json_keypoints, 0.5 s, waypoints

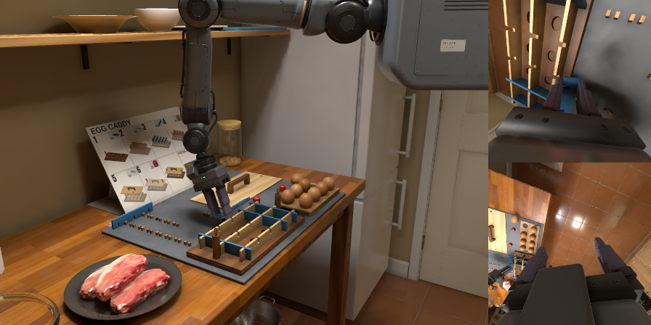R 390 -29 443, 0 0 -100, 0 -100 0, 94. L 50 552 65, -19 -32 -93, 40 84 -37, 29. Base. Camera -1050 417 559, 95 6 -30, 6 -100 -1
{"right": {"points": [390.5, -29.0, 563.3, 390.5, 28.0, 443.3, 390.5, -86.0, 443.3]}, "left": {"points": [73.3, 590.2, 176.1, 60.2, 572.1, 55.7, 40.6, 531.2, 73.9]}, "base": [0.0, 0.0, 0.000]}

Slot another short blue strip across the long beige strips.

{"right": {"points": [390.5, -29.0, 562.3, 390.4, 28.0, 442.3, 390.4, -86.0, 442.3]}, "left": {"points": [70.6, 587.2, 205.8, 53.8, 561.2, 89.5, 42.8, 545.9, 96.2]}, "base": [-0.1, -0.2, 0.000]}
